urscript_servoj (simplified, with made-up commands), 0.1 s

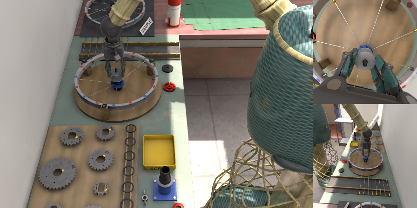R joints 133 7 10 101 -21 -35 98, 763 -192 120, 0 0 -100, 98 19 0, 47. Torso joints 787. Base. Camera 375 949 1130, 12 -69 -72, -98 -18 0
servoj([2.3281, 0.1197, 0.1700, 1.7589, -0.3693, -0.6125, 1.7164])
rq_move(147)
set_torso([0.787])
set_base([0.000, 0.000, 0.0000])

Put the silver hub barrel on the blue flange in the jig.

servoj([2.3045, 0.1137, 0.1636, 1.7563, -0.3684, -0.5875, 1.7151])
rq_move(161)
set_base([0.000, 0.000, -0.0001])
